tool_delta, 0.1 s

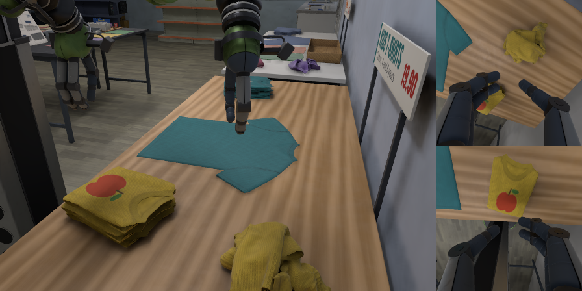R -280 220 654, 0 100 0, -14 0 -99, 32, tips 0 -25 145, 12 23 146, -12 23 146. L 37 211 522, 0 100 1, 6 1 -100, 32, tips 0 25 146, 12 -24 147, -12 -24 147. Base. Camera 504, 0 45 89, 100 0 0

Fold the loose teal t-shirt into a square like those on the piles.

R500500500500500500501t500500500i500500500m500500500 L500500500500500500501t500500500i500500500m500500500 B502521495
